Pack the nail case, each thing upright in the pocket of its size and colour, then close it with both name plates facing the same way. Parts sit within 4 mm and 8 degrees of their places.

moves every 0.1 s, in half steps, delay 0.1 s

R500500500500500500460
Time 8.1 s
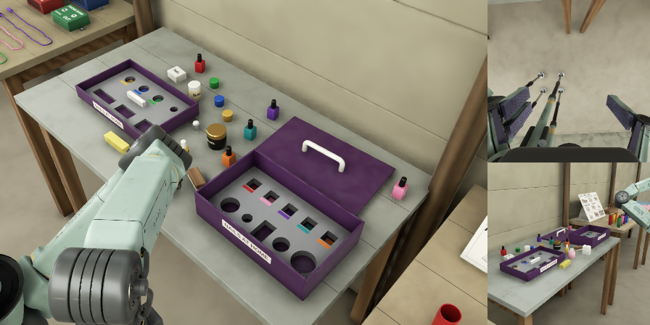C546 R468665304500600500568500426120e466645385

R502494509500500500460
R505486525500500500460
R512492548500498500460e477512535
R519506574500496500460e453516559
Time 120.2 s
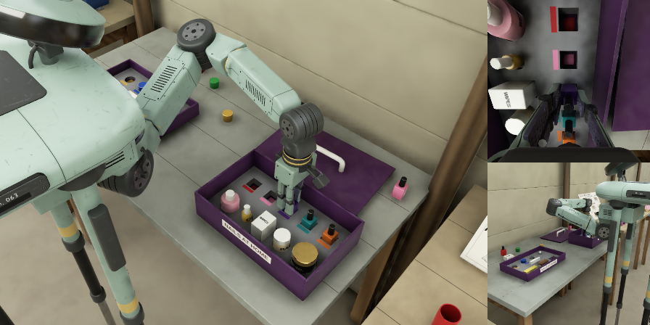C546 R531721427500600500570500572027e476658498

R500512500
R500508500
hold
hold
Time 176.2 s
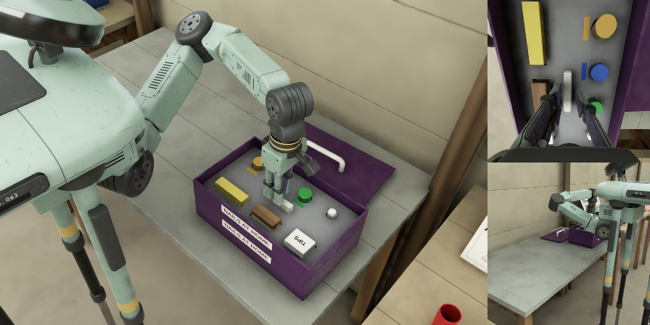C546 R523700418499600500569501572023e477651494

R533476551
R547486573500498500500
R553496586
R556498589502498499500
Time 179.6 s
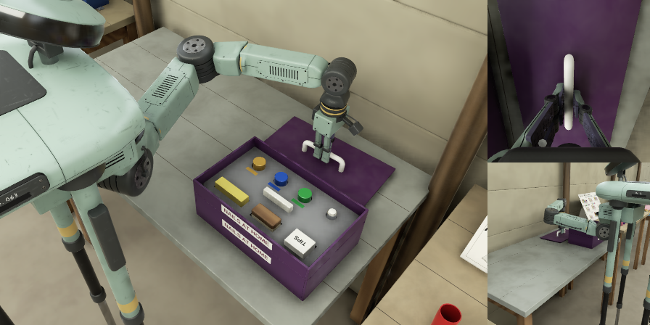C546 R558724472500600500564500576013e473672503

hold
hold
hold
hold
R499478498
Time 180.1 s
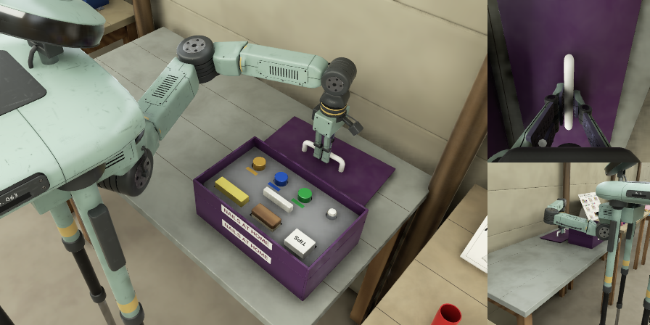C546 R558724472500600500564500576012e473672503

R496454495
R491422487e503470492
R487404479500502500500e501458489
R485394473e503448485
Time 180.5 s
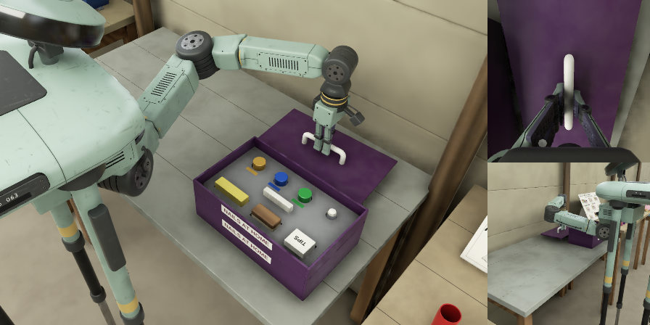C546 R556713471500600499565501576012e473669503

R484390472
R481398469
R478416466
R468446451500502500500
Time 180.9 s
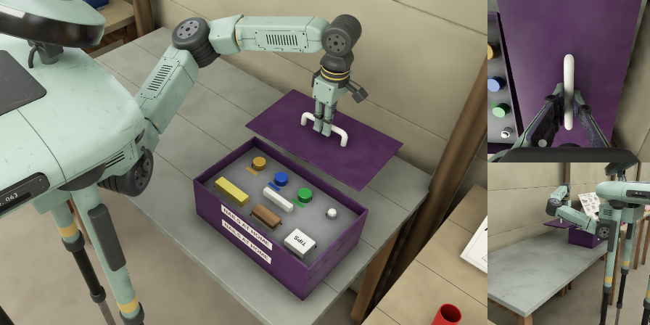C546 R552690464500600500565500576012e473656498

R458470433500504500500
R448488418
R442496408501504502500
R436500402
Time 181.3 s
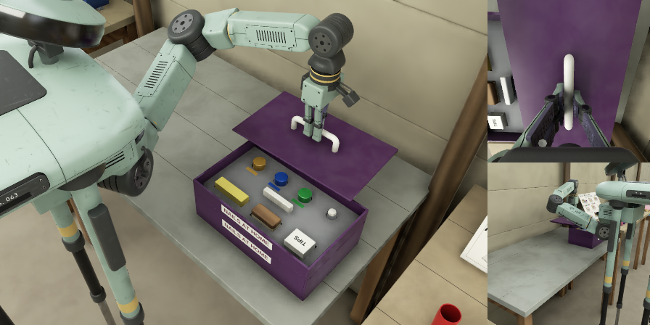C546 R543686450500600500566500575012e472652497

R438500400498504501500
R438500403
R442500408498504501500
R449506420
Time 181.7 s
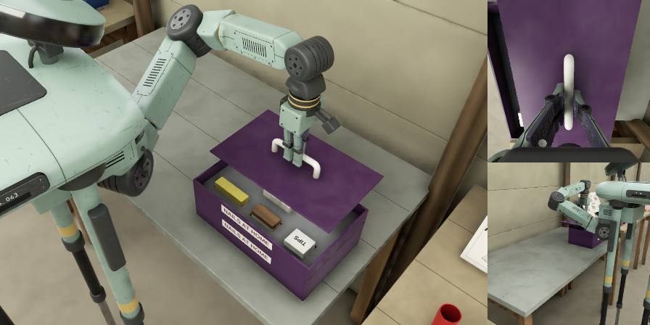C546 R530686430500600501568500573012e472648495

R459510435498504501500
R473518457
R485520476
R495514491
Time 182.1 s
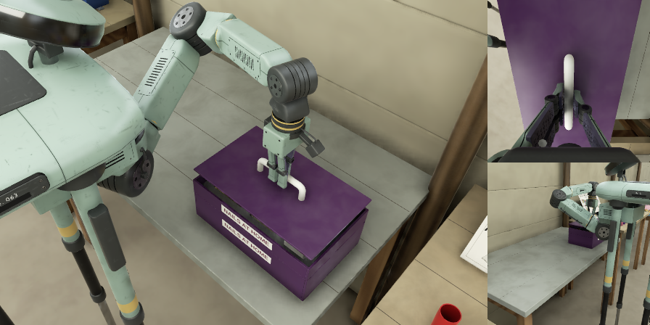C546 R523689418499600501570500572012e475645492

hold
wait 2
R500500500
R499504498
R499508498
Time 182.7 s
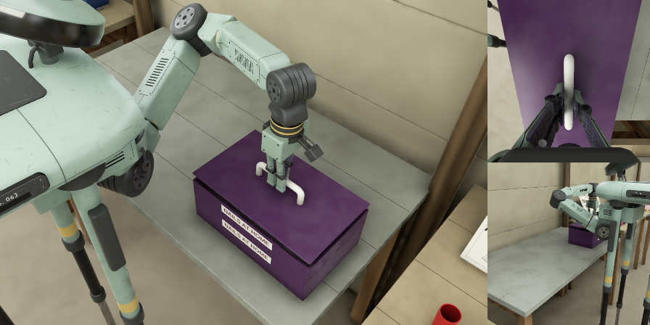C546 R523690417499600500570500572012e475645492

R500510500e508514503
R500510500e510518505
R500510500e508516503
R500508500e505512503
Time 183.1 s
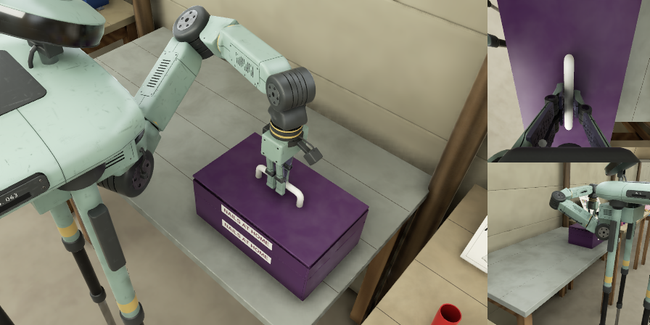C546 R523693417499600500570501572012e476648493

R500506500e504508502
hold
hold
hold
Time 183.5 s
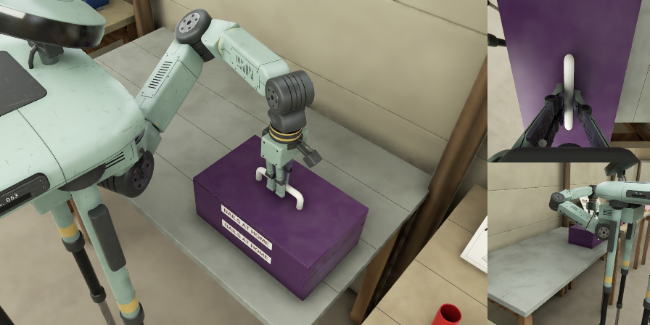C546 R523694417500600500570500572012e477649493

R500500500501500502510
hold
hold
hold
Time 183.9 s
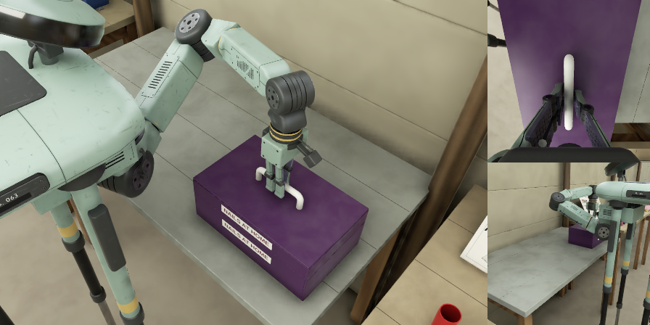C546 R523694417499600500570500572021e477649493

hold
hold
R500486500500500500537
R500468500
R500448500
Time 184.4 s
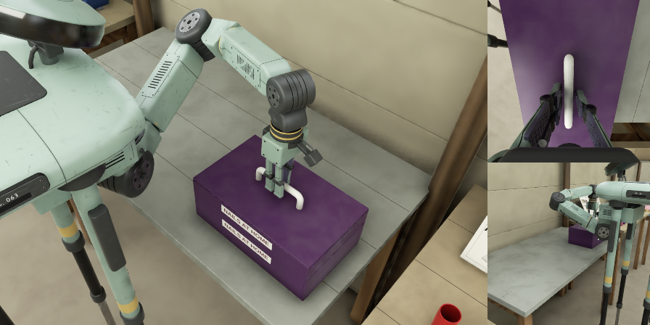C546 R523692417499600500570500572026e477649493

R500438500
R500434500
R500440500
R500452500
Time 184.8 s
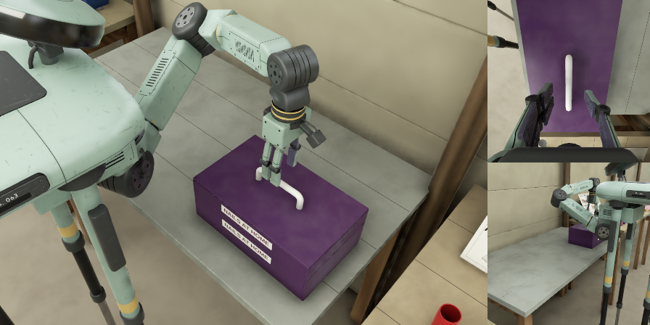C546 R523679417499600500570500572059e476644490

R500462500
R500480500
hold
R500500500
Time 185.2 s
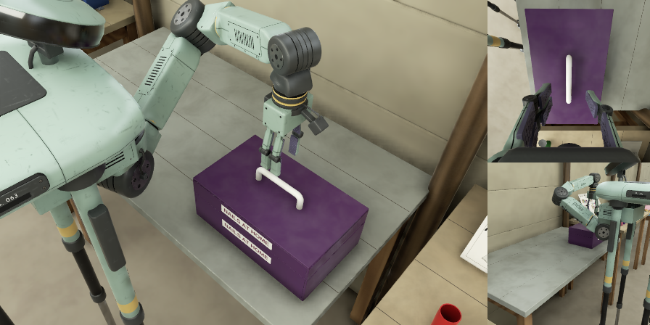C546 R523673417499600500570500572060e476641488

hold
hold
hold
hold
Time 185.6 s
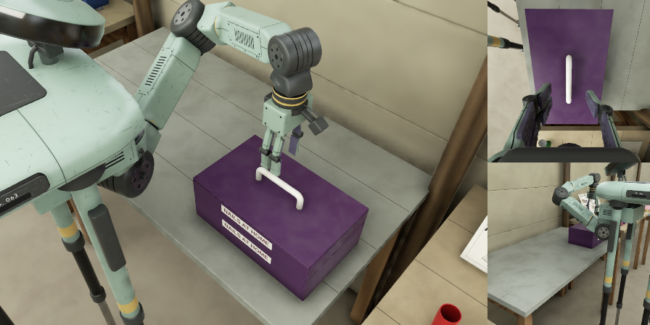C546 R523673417499600500570500572060e476640488

hold
hold
hold
hold
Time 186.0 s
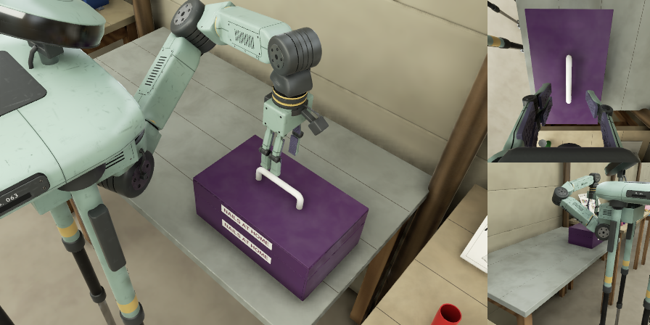C546 R523673417499600500570500572060e476640488

done
